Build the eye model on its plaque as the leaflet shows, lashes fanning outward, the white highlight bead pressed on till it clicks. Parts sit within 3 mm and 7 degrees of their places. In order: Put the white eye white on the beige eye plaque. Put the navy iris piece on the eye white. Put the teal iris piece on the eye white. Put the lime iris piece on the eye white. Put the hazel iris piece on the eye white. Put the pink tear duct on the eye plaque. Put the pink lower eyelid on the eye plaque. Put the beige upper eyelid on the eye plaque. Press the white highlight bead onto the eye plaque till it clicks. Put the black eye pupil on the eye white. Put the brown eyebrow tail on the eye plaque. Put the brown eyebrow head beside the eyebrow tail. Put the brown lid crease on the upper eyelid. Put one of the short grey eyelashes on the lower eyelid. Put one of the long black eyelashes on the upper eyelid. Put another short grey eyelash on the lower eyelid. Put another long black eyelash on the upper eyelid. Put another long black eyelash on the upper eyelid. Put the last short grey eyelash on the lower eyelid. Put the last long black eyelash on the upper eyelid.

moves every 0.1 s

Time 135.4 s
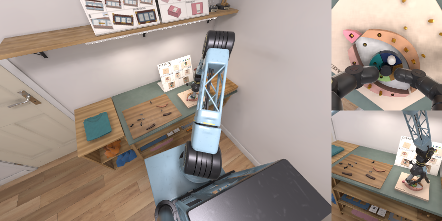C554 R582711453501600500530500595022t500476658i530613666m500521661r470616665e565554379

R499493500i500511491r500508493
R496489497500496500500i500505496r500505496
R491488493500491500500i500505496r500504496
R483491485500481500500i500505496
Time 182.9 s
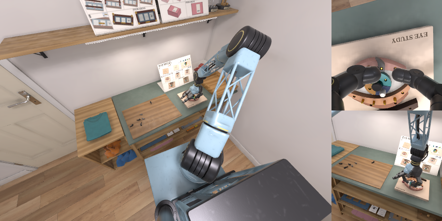C554 R580707440502600499403502478016t500479658i530620661m500518660r470618663e590550367

R464496483500504500500t500501500i500504496
R453499478500505500500i500505496r500504497e473485500
R446500474500506500500i500505496
R442500471500507500500
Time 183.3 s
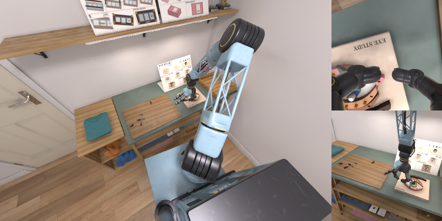C554 R560706431502600500401502486016t500479658i530623658m500518660r470623658e580544367

R440499471500507500500
R440499471499506501500i500502498r500502498
R441500471499506501500
R441501471499507501500
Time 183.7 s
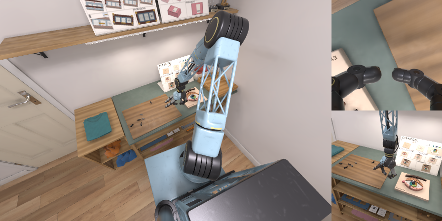C554 R536706419502600499400501495016t500479658i530623659m500518660r470623659e562538367

R439499472500507500500
R440499471500507500500
R440500471500506500500
R441500471500506501500
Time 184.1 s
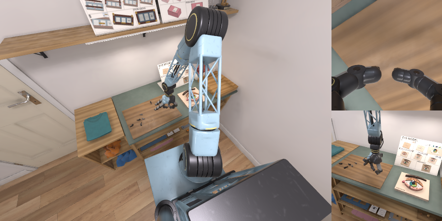C554 R512706408502600500400502505016t500479658i530623659m500518660r470623659e543534365

R440500471500506501500
R441500471500507501500
R440500472500507500500
R440499471499507500500
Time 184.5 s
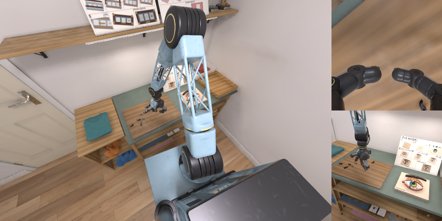C554 R488706396501600500401501515016t500479658i530623659m500518660r470623659e523533360

R441499471499507500500
R441500471500506501500
R440500471500506501500
R440500471500507501500
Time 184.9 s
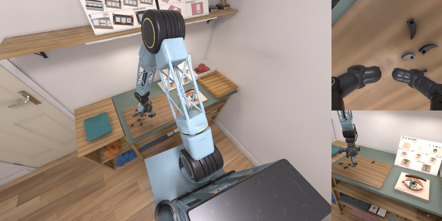C554 R464706384501600499403501524016t500479658i530623659m500518660r470623659e506533354

R441500472500507501500
R443500472500506500500
R445500473500506500500
R454502477500505501500
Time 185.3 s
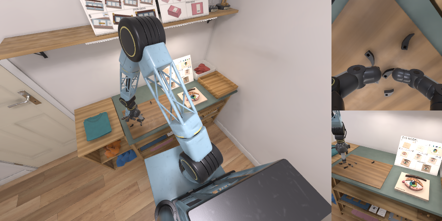C554 R441706373501600500406501533016t500479658i530623659m500518660r470623659e489535346

R466506483500504501500
R479509490
R489510496
R497507498
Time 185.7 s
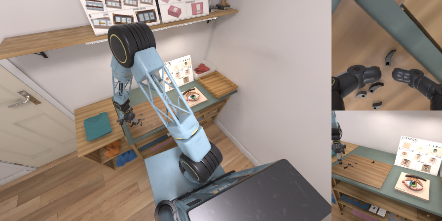C554 R433709370501600500406501535016t500479658i530623659m500518660r470623659e482538344

R500503500
hold
hold
hold
R501501501
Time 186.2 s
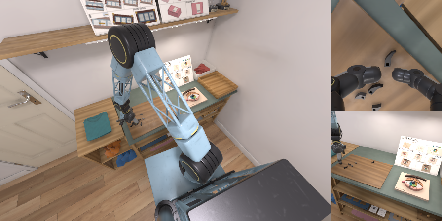C554 R433710370500600500406500535016t500479658i530623659m500518660r470623659e481539344

R500504501
R500509501
R500513501
R500515501
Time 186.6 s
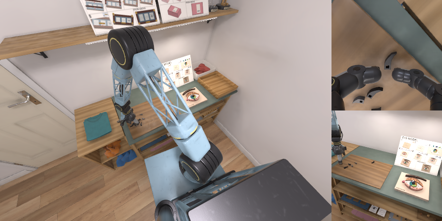C554 R433714370500600499406500535016t500479658i530623659m500518660r470623659e479541345

R500515501
R500511500
R500507500
R500503500
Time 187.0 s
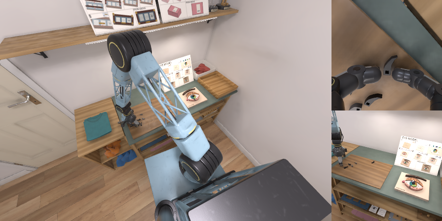C554 R433718370500600499406500535016t500479658i530623659m500518660r470623659e477544347

hold
hold
R500499500
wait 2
Rt500502500i500502498m500498500r500502498
R499500500t500505500m500495500
